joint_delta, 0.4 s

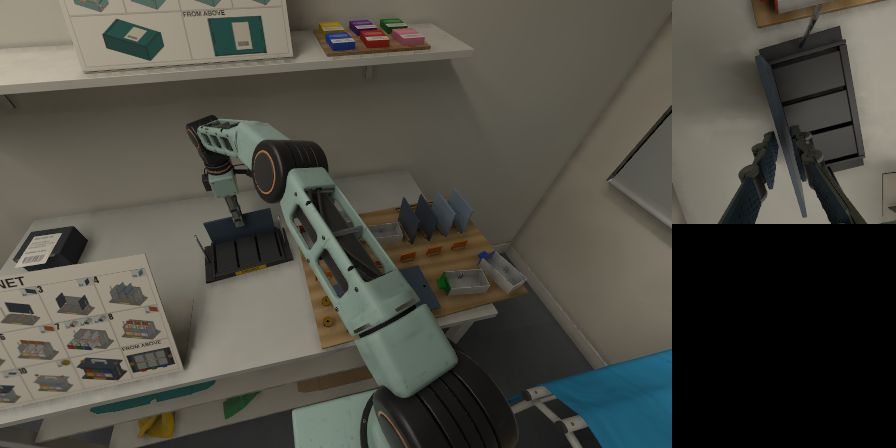R joints -17 70 23 42 -23 72 116, 656 280 111, 0 -1 -100, -99 -12 0, 20. Torso joints 424. Base. Head -12 47. Camera -2 118 739, 66 -14 -73, -21 -98 0

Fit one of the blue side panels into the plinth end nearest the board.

R531447531540484524472509 B500500500
